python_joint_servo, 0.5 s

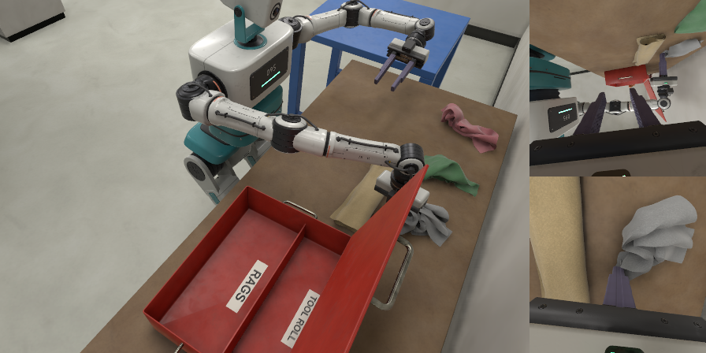R joints 96 -1 -108 24 107 -82 -58, 668 -111 14, 10 1 -99, 98 -15 10, 0. L joints 80 74 -71 85 155 -87 -79, 436 258 193, -6 -94 -34, 100 -6 0, 50. Torso joints 286. Base. Camera 704 -803 904, -38 53 -76, 81 59 1
right.servo_j([1.672, -0.014, -1.890, 0.424, 1.873, -1.434, -1.007])
right.gripper.move(0.000)
left.servo_j([1.393, 1.286, -1.245, 1.480, 2.713, -1.510, -1.385])
left.gripper.move(0.050)
torso.move(0.286)
base.move(0.000, 0.000, 0.000)

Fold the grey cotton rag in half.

right.servo_j([1.735, 0.087, -1.966, 0.681, 1.939, -1.397, -0.880])
left.servo_j([1.393, 1.284, -1.245, 1.477, 2.712, -1.511, -1.385])
